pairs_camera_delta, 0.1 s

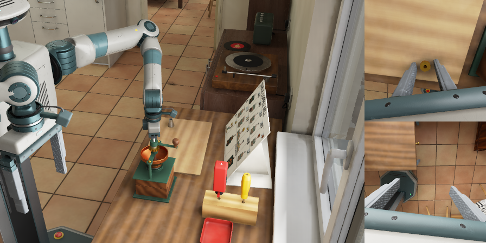R -313 145 917, -1 84 54, -36 50 -79, 128. L -119 129 1759, -1 84 54, 10 54 -84, 44. Base. Camera 1080, 1 -84 -54

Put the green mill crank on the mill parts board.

R: rotation rx=+0.0 ry=+0.1 rz=+0.0 | L: position x=+1 y=-4 z=-3 rotation rx=+0.0 ry=+0.0 rz=-0.1 | base forward=+0 left=+0 turn_left=+0.0
